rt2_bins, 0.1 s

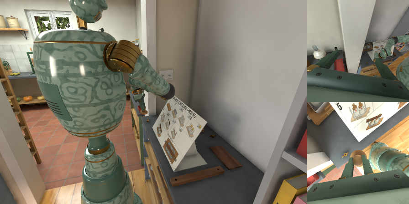R 356 -71 161, 12 -24 -96, -92 -40 -1, 25. L 464 301 571, 40 -80 -45, -91 -40 -10, 110. Base. Camera -392 -657 593, 77 51 -38, 55 -83 -1

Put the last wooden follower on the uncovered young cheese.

0 146 131 133 127 126 143 211 128 128 128 128 128 128 0 128 128 128
